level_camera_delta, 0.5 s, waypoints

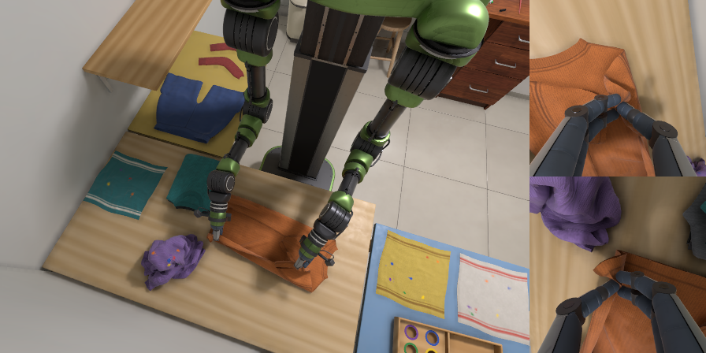R -169 1040 217, -14 93 -33, 0 33 94, 0, tips 0 -6 143, 12 6 144, -12 6 144. L 146 993 104, -14 93 -33, -71 -33 -63, 0, tips 0 8 145, 12 -4 147, -12 -4 147. Base. Camera 1081, 1 91 40, 100 -1 0

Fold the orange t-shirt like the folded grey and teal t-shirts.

R506505515487497507501t500515492i500489495m500488495 L518522540486503505501t500479488i500518491m500517491 B500500500
